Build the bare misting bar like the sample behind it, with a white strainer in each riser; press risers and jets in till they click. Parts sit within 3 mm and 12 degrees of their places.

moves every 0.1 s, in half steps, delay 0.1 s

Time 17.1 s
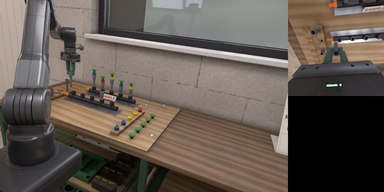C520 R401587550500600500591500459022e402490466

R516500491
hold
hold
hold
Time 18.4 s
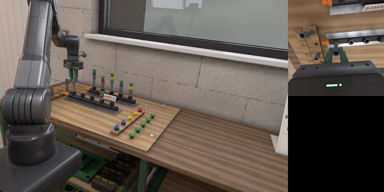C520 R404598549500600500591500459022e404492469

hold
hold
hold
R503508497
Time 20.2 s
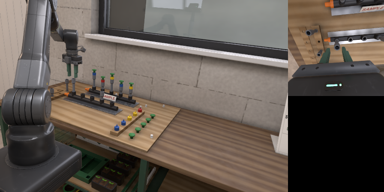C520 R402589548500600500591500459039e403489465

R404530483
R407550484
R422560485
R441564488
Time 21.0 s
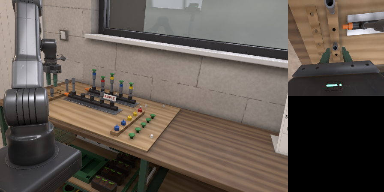C520 R373606544500600500591500459039e388495469

hold
hold
R498512496
R496526495
R497534497
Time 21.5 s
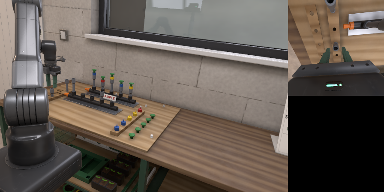C520 R373608544500600500591500459039e388496469

R499532498
R499524498
R499514498
hold
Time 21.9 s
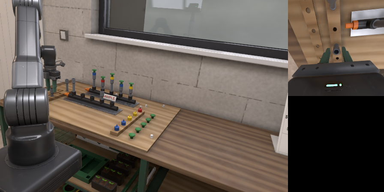C520 R372615544500600500591500459039e386499472

R501500497
R501498497500500500461
hold
hold
hold
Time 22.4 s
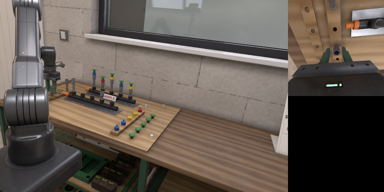C520 R372616544500600500591500459039e386499472

hold
hold
R501494497
R501480497
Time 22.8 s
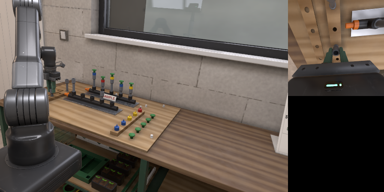C520 R372616544500600500591500459022e386499472

R501460497
R507436497
R518420497
R537412495
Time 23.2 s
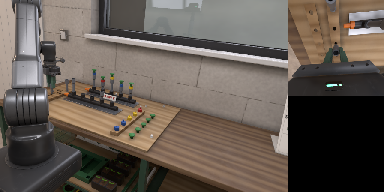C520 R373606544500600500591500459022e388496469

R552412496
R565418495
R576426495
R586438493
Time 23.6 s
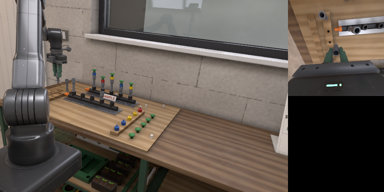C520 R385588543500600500591500459022e395488462

R592450492
R598470492
R599490494
R593522494
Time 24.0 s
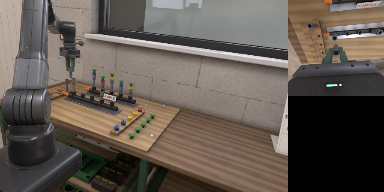C520 R405580542500600500591500459022e405483457

R579550493
R554566495
R529564497
R512548497
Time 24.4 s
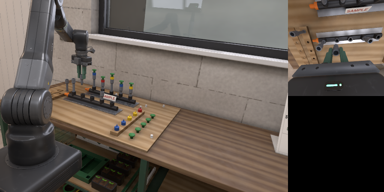C520 R419591542500600500591500459022e411485461

R505530496
R503512497
R501502497
hold
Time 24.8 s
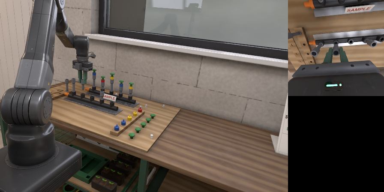C520 R420596541500600500591500459022e411487464

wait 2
R498516496
R498532496
R498532496
R501524497
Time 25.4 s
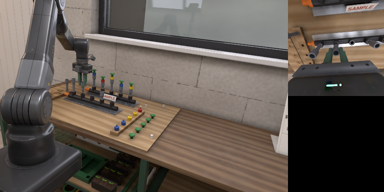C520 R420601541500600500591500459022e411488466

R501522497
R501526497
R501530497
R501530497
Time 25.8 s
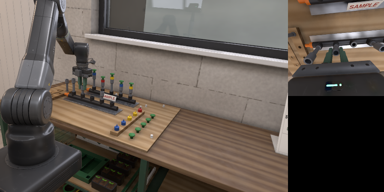C520 R420607541500600500591500459022e411490468

R501524497
hold
hold
R499508498
R499496498
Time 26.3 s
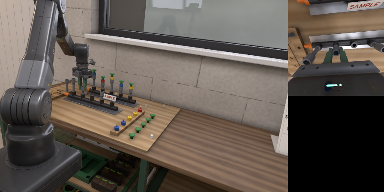C520 R420607541500600501591500459022e410491469

R499494498
hold
hold
R499494498498500501510
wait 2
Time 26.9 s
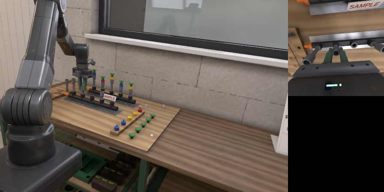C520 R420607541500600500591500459022e410491469

hold
R501484497
R503460497
R498436501500500500507
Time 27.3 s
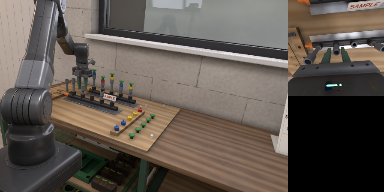C520 R420606541500600500591500459032e411490468

R488424507
R469430526
R448450547
R429476564
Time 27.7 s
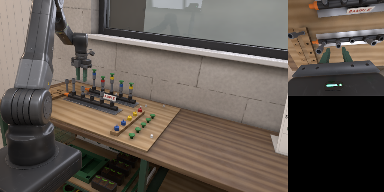C520 R417591544500600500591500459039e410487464

R422498569
R421516570
R424528568
R430534561
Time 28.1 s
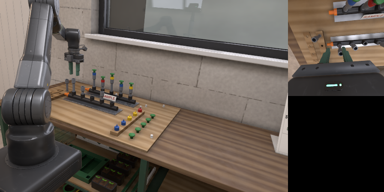C520 R401590559500600499591499459039e402496473

R442534552
R455528538
R473520524
R485510511
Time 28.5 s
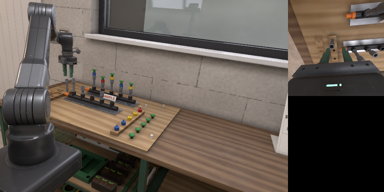C520 R388597570500600499591499459039e395508483

R494502502
hold
hold
hold
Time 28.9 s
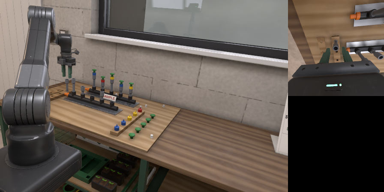C520 R386599572500600500591500459039e394510485

R499512498
R497526499
R497534497
R498532496
R501524497
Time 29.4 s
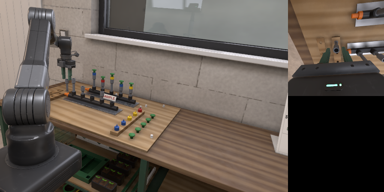C520 R385603572500600500591500459039e393512486

R501514497
R501504497
R501500497
R501498497500500500461
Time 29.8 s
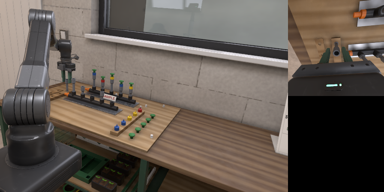C520 R385607572500600500591500459039e393513487

hold
hold
hold
hold
hold
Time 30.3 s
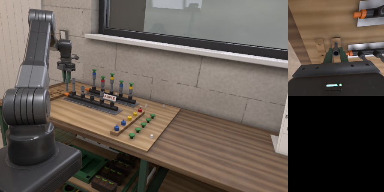C520 R385607572500600499591500459022e393513487

R501494497
R501480497
R501460497
R503434497
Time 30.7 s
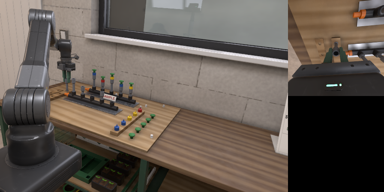C520 R385606572500600499591500459022e393513487

R508416492
R516404487
R526402479
R541408468
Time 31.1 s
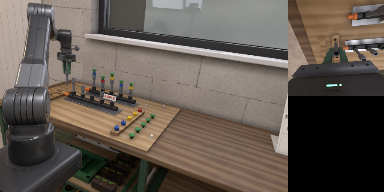C520 R387590571500600500591500459022e395506482

R555422455
R570444445
R579464439
R583486435
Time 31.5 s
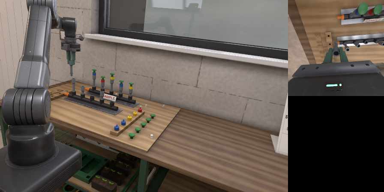C520 R398574563500600500591500459022e401495472

R585502434
R583516435
R582528436
R579538439
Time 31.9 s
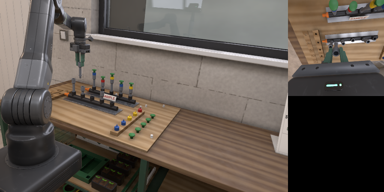C520 R416574550500600500591500459022e410486462

R576542443
R564544450
R550540460
R532532472
